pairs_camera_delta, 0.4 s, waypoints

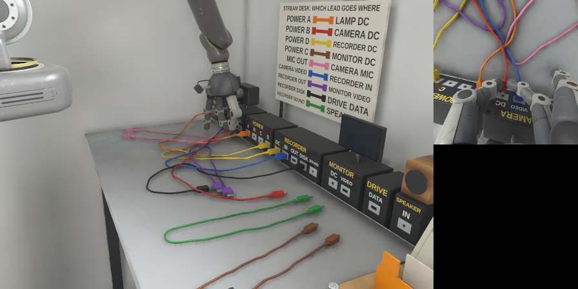R 39 -62 1235, 15 96 24, -49 -14 86, 7, tips 0 -18 175, 30 98 175, 0 12 177, -30 107 171. Base. Camera 1267, 0 -94 -34

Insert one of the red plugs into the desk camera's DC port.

position x=+4 y=-4 z=+0 rotation rx=-0.4 ry=+0.5 rz=+0.6 grip=-7 thumb thumb_x=+0 thumb_y=+16 thumb_z=-7 index index_x=+0 index_y=+0 index_z=+0 middle middle_x=+0 middle_y=-23 middle_z=-12 ring ring_x=+0 ring_y=+2 ring_z=-1 | base forward=-1 left=+0 turn_left=+0.0
